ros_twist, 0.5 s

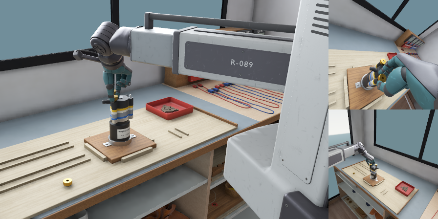R 596 348 200, 0 0 -100, 90 -43 0, 17, tips 14 31 121, 24 62 122, 6 64 122, -8 28 65, -17 31 57. Base. Camera -399 533 572, 87 -31 -38, -32 -95 3

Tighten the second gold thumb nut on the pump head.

twist: {linear: {x: 0.002, y: -0.003, z: 0.000}, angular: {x: 0.02, y: -0.02, z: -2.16}}
gripper: {position: 0.002}
thumb: {thumb_x: 0.000, thumb_y: 0.000, thumb_z: 0.000}
index: {index_x: 0.000, index_y: 0.000, index_z: 0.000}
middle: {middle_x: 0.000, middle_y: 0.000, middle_z: 0.000}
ring: {ring_x: 0.000, ring_y: 0.000, ring_z: 0.000}
little: {little_x: 0.000, little_y: 0.000, little_z: 0.000}
cmd_vel: {linear: {x: 0.000, y: 0.000}, angular: {z: 0.000}}
